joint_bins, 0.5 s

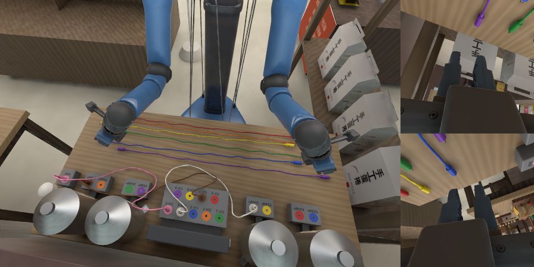R joints 2 23 96 -39 -111 -96, 555 -368 920, 2 -60 -80, 97 -18 15, 20. L joints 7 26 96 -39 -110 -105, 563 406 943, 2 60 -80, -99 -12 -12, 20. Torso joints 632. Base. Camera 817 39 1541, -47 -8 -88, -14 99 -2

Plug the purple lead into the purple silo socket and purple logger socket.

107 111 100 97 152 120 54 140 106 92 105 188 121 53 128 128 128 128
